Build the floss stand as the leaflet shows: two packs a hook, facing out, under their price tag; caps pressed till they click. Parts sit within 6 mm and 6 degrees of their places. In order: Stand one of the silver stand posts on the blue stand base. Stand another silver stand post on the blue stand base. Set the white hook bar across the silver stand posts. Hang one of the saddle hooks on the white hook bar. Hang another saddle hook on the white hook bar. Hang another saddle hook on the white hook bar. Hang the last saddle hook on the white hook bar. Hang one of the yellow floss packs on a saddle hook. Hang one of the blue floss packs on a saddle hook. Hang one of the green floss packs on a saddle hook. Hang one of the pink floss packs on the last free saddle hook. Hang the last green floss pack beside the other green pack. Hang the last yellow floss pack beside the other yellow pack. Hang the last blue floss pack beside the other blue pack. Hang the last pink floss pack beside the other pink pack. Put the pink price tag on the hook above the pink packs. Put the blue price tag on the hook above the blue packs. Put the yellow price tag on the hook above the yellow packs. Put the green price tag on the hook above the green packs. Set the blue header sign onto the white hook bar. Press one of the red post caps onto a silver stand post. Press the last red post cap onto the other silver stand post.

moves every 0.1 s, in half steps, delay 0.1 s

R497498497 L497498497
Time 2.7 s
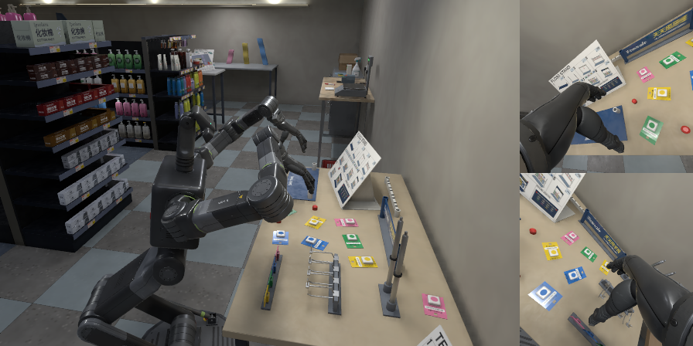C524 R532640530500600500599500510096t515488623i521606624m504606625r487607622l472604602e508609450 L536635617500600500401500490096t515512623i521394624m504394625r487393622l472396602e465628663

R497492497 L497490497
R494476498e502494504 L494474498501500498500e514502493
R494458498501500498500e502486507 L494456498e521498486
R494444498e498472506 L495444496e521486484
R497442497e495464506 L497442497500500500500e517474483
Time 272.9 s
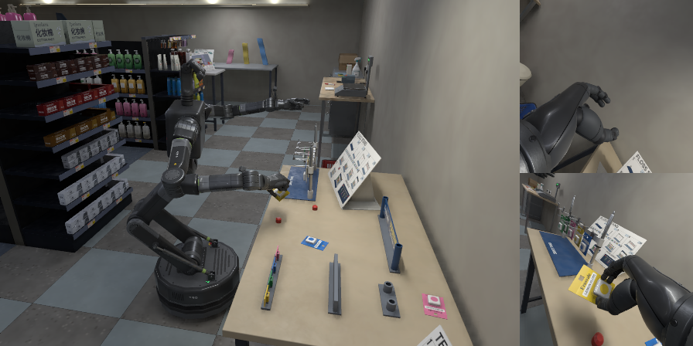C524 R522675599528586543577453543035t515521624i524570626m506571625r490542556l478541551e415652569 L572620796575495434434500425053t515488624i524419625m506419625r490460566l479461559e447643827

B505563467
B505560470
B505556472
B504552473
B503548475
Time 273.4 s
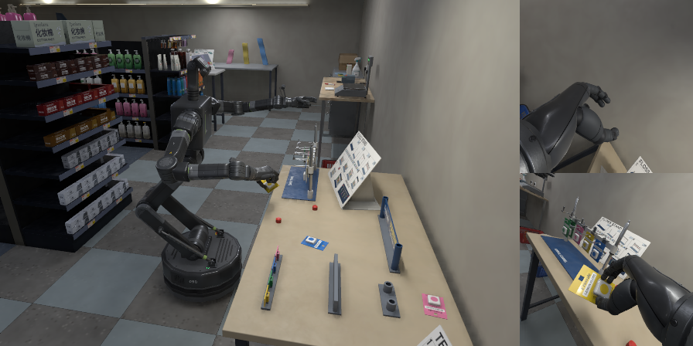C524 R512675619533586540581453534035t515521624i524570626m506571625r490542556l478541551e402652601 L585620809567495426426500433053t515488624i524419625m506419625r490460566l479461559e464643853

B503545477
B503541479
B503536481
B502531484
B502526487
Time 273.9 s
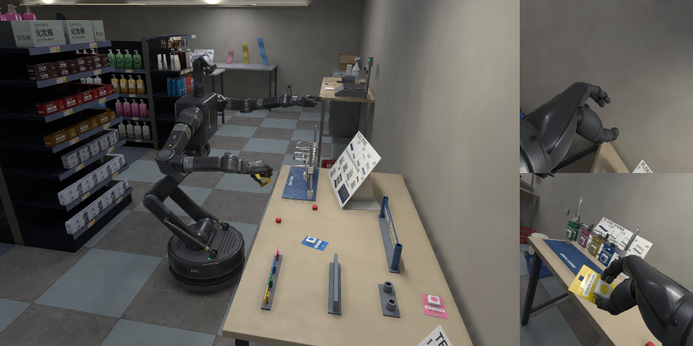C524 R506675633536586537584453527035t515521624i524570626m506571625r490542556l478541551e395652625 L594620817560495421420500439053t515488624i524419625m506419625r490460566l479461559e477643871

B501521489
B501516492
B500511495
B500505497
hold
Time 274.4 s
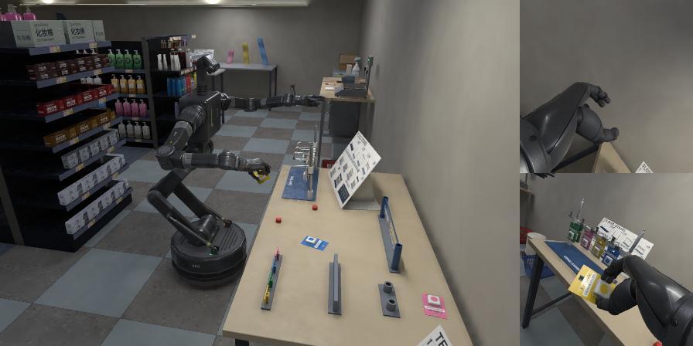C524 R503675640537586535585453524035t515521624i524570626m506571625r490542556l478541551e392652635 L599620820558495418418500442053t515488624i524419625m506419625r490460566l479461559e484643879

hold
hold
hold
hold
R507498511510510498500
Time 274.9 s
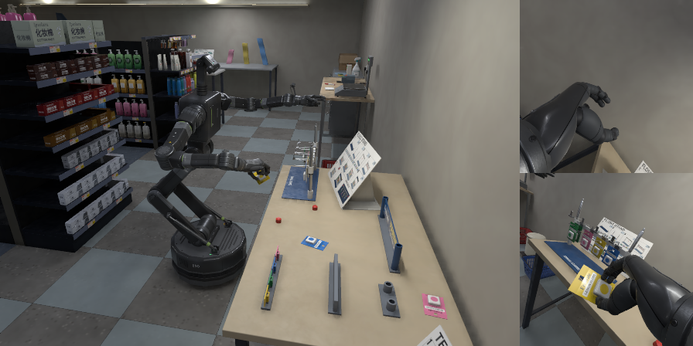C524 R503676640538586535585453524035t515521624i524570626m506571625r490542556l478541551e392652636 L599620819557495418418500443053t515488624i524419625m506419625r490460566l479461559e484643879

R513500519521520494500
R523502529534532489500
R528502536541540487500
R530504540544544487500
R527504540544544487500e480506509
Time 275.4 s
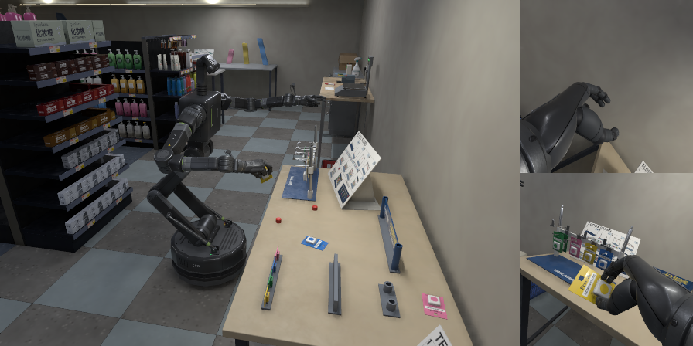C524 R508676645550575544584446496035t515521624i524570626m506571625r490542556l478541551e389658639 L599620819557495418418500443053t515488624i524419625m506419625r490460566l479461559e484643879

R523502535537536489500
R520502526529528490500
R518500522523524491500
R518502525523526491500
R522500533532532490500e536462475
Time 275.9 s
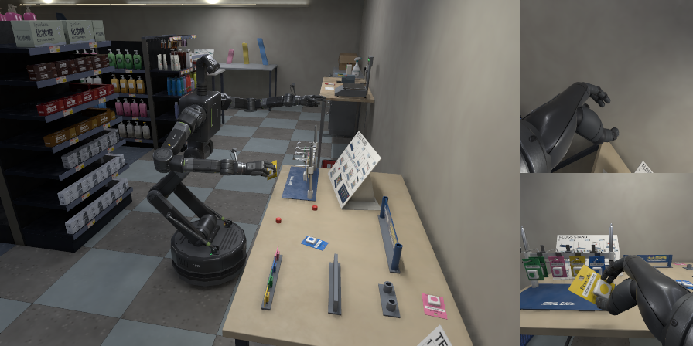C524 R515676653570555546571446455035t515521624i524570626m506571625r490542556l478541551e387656639 L599620819557495418418500443053t515488624i524419625m506419625r490460566l479461559e484643879

R528502538539542488500e543510494
R530506542543548486500e545570521
R532508547541548485500e546616551
R534514551542548483500
R537516553539548480500
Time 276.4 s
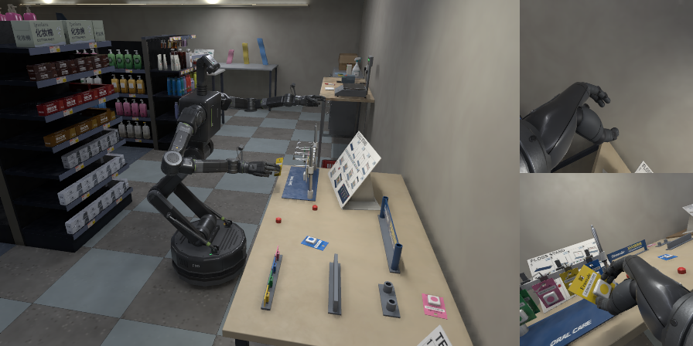C524 R522676663589532532543461419035t515521624i524570626m506571625r490542556l478541551e397664641 L599620819557495418418500443053t515488624i524419625m506419625r490460566l479461559e484643879

R537526556537548476500
R537534556536548472500
R535542555532548470500
R534544553528544469500
R527534543520534475500
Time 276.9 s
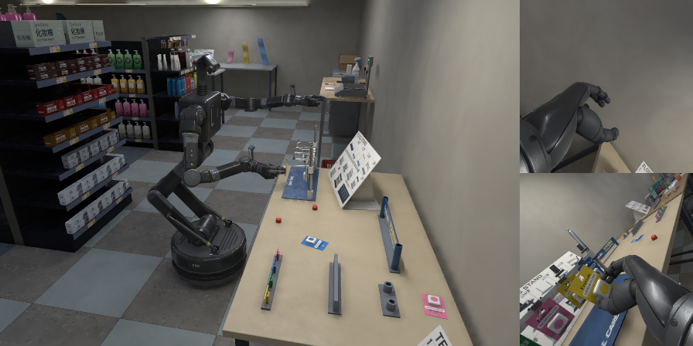C524 R532683675600506498498487401035t515521624i524570626m506571625r490542556l478541551e413697675 L599620820557495418418500443053t515488624i524419625m506419625r490460566l479461559e484643879

R517524530514524483500
R509512515508512491500
hold
hold
hold
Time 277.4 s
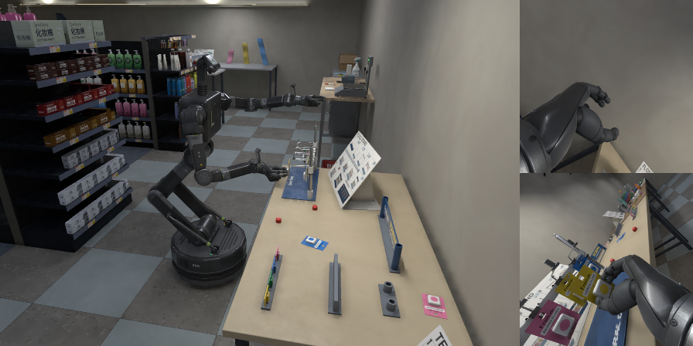C524 R537688682598494479479500402035t515521624i524570626m506571625r490542556l478541551e423702693 L599620820557495418418500443053t515488624i524419625m506419625r490460566l479461559e484643879

hold
hold
hold
R497498495t500511498i499492498m500495499r500501500
hold
hold
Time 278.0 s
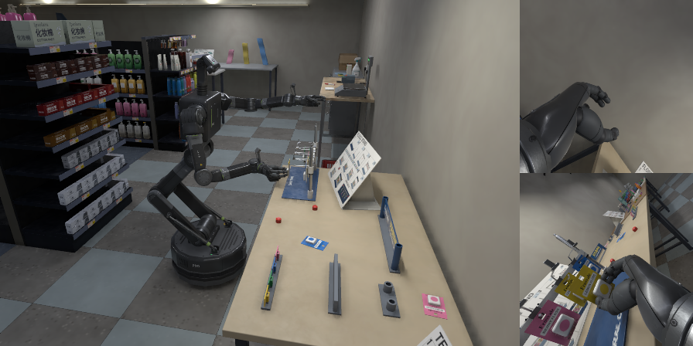C524 R536688681598494480480500402035t515520624i524570626m506571625r490543556l478541551e423702693 L599620820557495418418500443053t515488624i524419625m506419625r490460566l479461559e484643879

hold
R507486495503502500500e514496496
R515474491
R519464490503502500500
R519468490504502501500
